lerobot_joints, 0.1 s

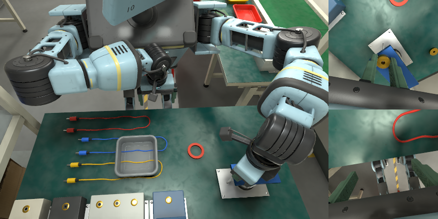R joints 144 6 -93 122 105 -79 115, 305 33 47, 0 1 -100, 0 -100 -1, 110. L joints 149 31 -106 72 110 -93 76, 623 226 133, 1 0 -100, -60 80 0, 24. Torso joints 265. Base. Camera 739 -3 644, -55 8 -83, 11 99 2
{"right_j1.pos": 144.3, "right_j2.pos": 5.8, "right_j3.pos": -93.3, "right_j4.pos": 122.3, "right_j5.pos": 105.1, "right_j6.pos": -78.7, "right_j7.pos": 114.6, "right_grip.pos": 100, "left_j1.pos": 149.2, "left_j2.pos": 30.9, "left_j3.pos": -105.5, "left_j4.pos": 72.4, "left_j5.pos": 109.8, "left_j6.pos": -93.0, "left_j7.pos": 76.0, "left_grip.pos": 22, "t1.pos": 264.6, "forward.pos": 0.0, "left.pos": 0.0, "turn_left.pos": 0.0}

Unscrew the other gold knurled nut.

{"right_j1.pos": 144.4, "right_j2.pos": 5.8, "right_j3.pos": -93.3, "right_j4.pos": 122.3, "right_j5.pos": 105.2, "right_j6.pos": -78.7, "right_j7.pos": 114.6, "right_grip.pos": 100, "left_j1.pos": 151.4, "left_j2.pos": 30.6, "left_j3.pos": -109.4, "left_j4.pos": 72.5, "left_j5.pos": 112.8, "left_j6.pos": -91.0, "left_j7.pos": 105.2, "left_grip.pos": 0, "t1.pos": 264.6, "forward.pos": 0.0, "left.pos": 0.0, "turn_left.pos": 0.0}
